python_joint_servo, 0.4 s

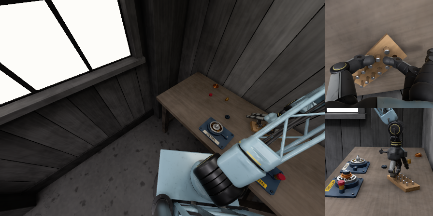R joints 54 42 -1 103 1 35 -81, 448 -545 898, 0 0 -100, 90 44 0, 20, tips 0 -23 157, 30 124 157, 0 20 160, -30 124 157. Torso joints 548. Base. Camera 13 209 1689, 58 5 -81, 9 -100 0
arm.servo_j([0.936, 0.739, -0.021, 1.791, 0.021, 0.610, -1.420])
arm.gripper.move(0.020)
arm.move_thumb(0.000, -0.023, 0.157)
arm.move_index(0.030, 0.124, 0.157)
arm.move_middle(0.000, 0.020, 0.160)
arm.move_ring(-0.030, 0.124, 0.157)
torso.move(0.548)
base.move(0.000, 0.000, 0.000)

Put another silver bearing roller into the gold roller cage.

arm.servo_j([0.936, 0.739, -0.021, 1.792, 0.021, 0.608, -1.420])
arm.gripper.move(0.009)
arm.move_thumb(0.000, -0.018, 0.157)
arm.move_index(0.030, 0.125, 0.157)
arm.move_middle(0.000, 0.014, 0.160)
